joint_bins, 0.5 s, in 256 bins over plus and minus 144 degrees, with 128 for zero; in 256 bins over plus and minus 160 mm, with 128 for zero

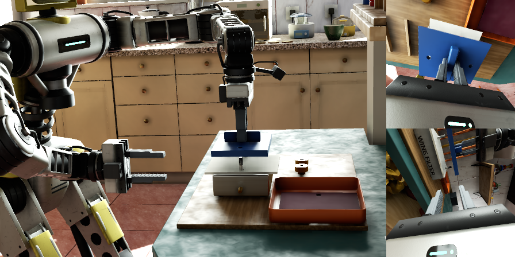R joints 57 39 -125 127 -57 -91 20, 373 -78 83, 95 31 -1, 0 1 100, 40. L joints 93 16 -95 74 -86 87 -104, 511 51 130, 0 0 -100, 31 -95 0, 16. Torso joints 388. Base. Camera 1087 -1208 469, -47 85 -22, 88 47 -6

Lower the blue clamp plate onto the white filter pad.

128 128 128 128 128 128 128 92 127 128 127 128 127 127 128 0 128 128 128 128
